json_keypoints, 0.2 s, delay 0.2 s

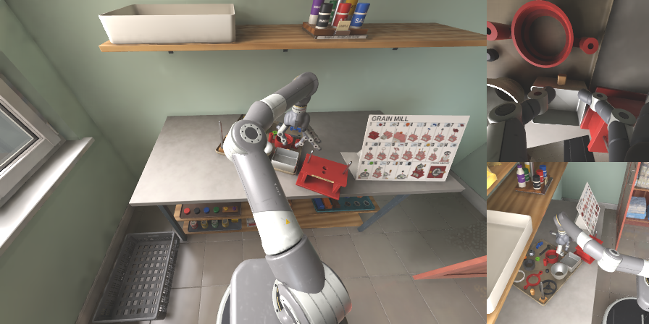R 675 -117 926, -7 -2 -100, -32 -94 4, 36, tips 0 -32 176, 30 125 157, 0 27 178, -30 125 157. Base. Camera 20 153 1504, 68 -3 -73, -4 -100 0
{"arm": {"points": [683.6, -114.9, 1045.8, 684.2, -90.8, 925.0, 666.2, -143.3, 927.2], "thumb": [0.0, -32.2, 176.2], "index": [30.3, 124.8, 157.0], "middle": [0.0, 26.7, 178.3], "ring": [-30.3, 124.8, 156.9]}, "base": [0.0, 0.0, 0.000]}

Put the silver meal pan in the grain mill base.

{"arm": {"points": [699.3, -110.3, 1040.4, 691.9, -94.9, 920.4, 678.2, -126.6, 922.2], "thumb": [0.0, -19.9, 173.2], "index": [30.3, 120.5, 159.9], "middle": [0.0, 10.7, 173.4], "ring": [-30.3, 120.4, 160.0]}, "base": [-0.2, 0.0, 0.000]}
